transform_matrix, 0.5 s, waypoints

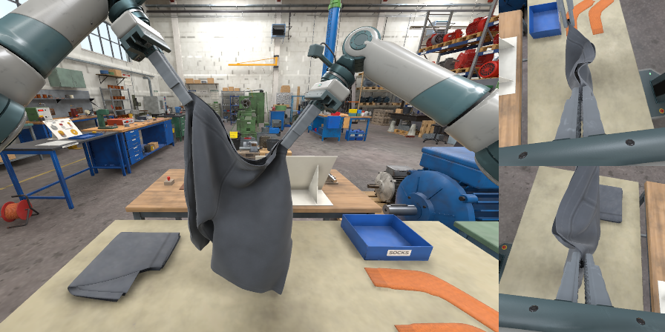R 646 -97 499, 0 59 -81, 100 0 0, 9. L 632 146 605, -1 -54 -84, -100 1 0, 4. Base. Head 0 19. Camera 150 0 607, 94 0 -33, 0 -100 0
right matrix: 0.003 1.000 -0.003 0.646 0.805 -0.001 0.593 -0.097 0.593 -0.005 -0.805 0.499; gripper: 0.009
left matrix: -0.005 -1.000 -0.008 0.632 -0.839 0.008 -0.544 0.146 0.544 0.004 -0.839 0.605; gripper: 0.004
base: 0.000 0.000 0.000
head: -0.001 0.330

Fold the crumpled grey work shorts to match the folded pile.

right matrix: 0.006 1.000 0.001 0.661 0.903 -0.006 0.429 -0.164 0.429 -0.001 -0.903 0.548; gripper: 0.007
left matrix: -0.010 -1.000 -0.005 0.662 -0.905 0.011 -0.424 0.158 0.425 0.000 -0.905 0.553; gripper: 0.007
